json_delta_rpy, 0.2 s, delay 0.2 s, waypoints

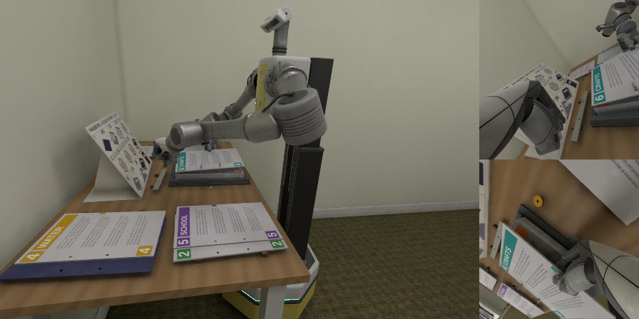R 350 -27 845, -8 100 -6, 5 -5 -100, 0, tips 19 52 131, 25 67 134, 7 65 133, -11 47 60. L 512 270 872, 23 -29 -93, -57 73 -37, 0, tips 22 -47 87, 19 -52 135, 6 -47 80, -11 -43 72. Base. Camera 335 1124 1180, -11 -94 -31, -99 10 6

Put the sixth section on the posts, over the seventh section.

{"right": {"position": {"x": 2.0, "y": -0.1, "z": -10.1}, "rotation": {"roll": -12.1, "pitch": 1.7, "yaw": -0.4}, "thumb": {"thumb_x": 0.0, "thumb_y": -1.0, "thumb_z": 0.0}, "index": {"index_x": 0.0, "index_y": 1.0, "index_z": 0.0}, "middle": {"middle_x": -0.2, "middle_y": 1.1, "middle_z": 0.1}, "ring": {"ring_x": 0.0, "ring_y": -0.7, "ring_z": 0.1}}, "left": {"position": {"x": -0.1, "y": -0.1, "z": 0.1}, "rotation": {"roll": -0.2, "pitch": 0.0, "yaw": -0.6}, "thumb": {"thumb_x": -0.4, "thumb_y": -0.1, "thumb_z": -0.5}, "index": {"index_x": -0.5, "index_y": -0.4, "index_z": 0.4}, "middle": {"middle_x": 0.0, "middle_y": 0.6, "middle_z": 0.7}, "ring": {"ring_x": 0.0, "ring_y": 0.0, "ring_z": -0.1}}, "base": {"forward": 0.3, "left": -0.2, "turn_left": 0.1}}
